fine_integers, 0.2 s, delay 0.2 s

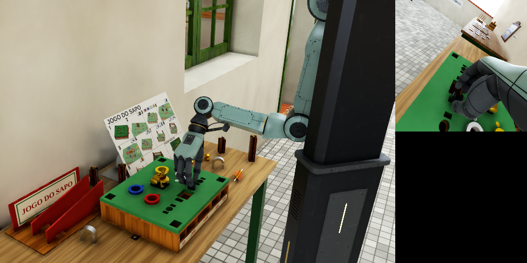R 168 376 134, -11 -2 -99, -66 75 6, 29, tips 19 32 148, 31 80 150, 8 80 150, -14 48 78. Base. Camera -943 705 857, 87 -27 -42, -28 -96 4
16758,37626,13377,10764,-28312,-313,2900,1932,3212,14808,3102,8028,14982,819,8015,14972,-1371,4823,7782,0,0,0

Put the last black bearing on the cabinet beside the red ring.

23727,34874,16081,6742,-29671,-445,4749,1935,2312,14808,3102,8938,14982,818,8978,14971,-1369,4806,7907,-1,0,2
